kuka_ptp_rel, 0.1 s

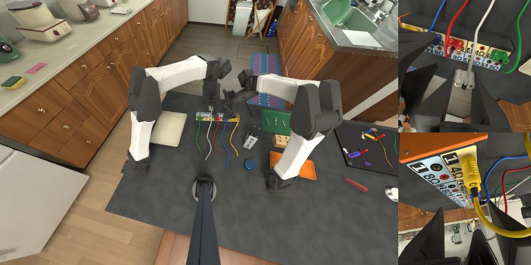R joints 23 19 98 45 47 -62, 394 -64 76, -6 71 -70, -100 -5 3, 75. L joints 42 27 71 66 98 46, 377 7 120, 30 -9 -95, -8 99 -12, 31. Camera -92 9 631, 53 7 -85, 13 -99 0

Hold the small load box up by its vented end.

R: PTP_REL {A1 -0.48, A2 -1.00, A3 -1.46, A4 3.04, A5 2.85, A6 3.99}
R: GRIP(74.8)
L: GRIP(21.3)
